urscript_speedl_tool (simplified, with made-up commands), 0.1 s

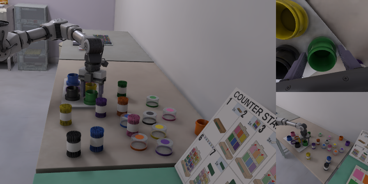R -165 500 1211, 0 100 -1, 95 0 -31, 71. Base. Camera 544, 3 36 93, 100 -8 0

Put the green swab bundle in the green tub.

speedl(in_tool([-0.001, 0.000, -0.074, 0.00, 0.00, 0.00]), a=5)
rq_move(90)
set_base([0.000, 0.000, 0.00])
